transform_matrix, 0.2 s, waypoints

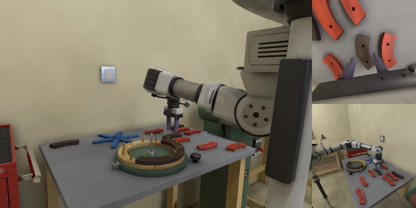R 820 -218 47, 0 1 -100, -100 1 0, 50. Base. Camera -7 499 351, 80 -58 -15, -59 -81 3
matrix: -0.013 -1.000 -0.001 0.820 -1.000 0.013 0.006 -0.218 -0.006 0.001 -1.000 0.047; gripper: 0.050
base: 0.000 0.000 0.000

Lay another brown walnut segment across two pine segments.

matrix: -0.013 -1.000 0.000 0.820 -1.000 0.013 0.006 -0.218 -0.006 0.000 -1.000 0.026
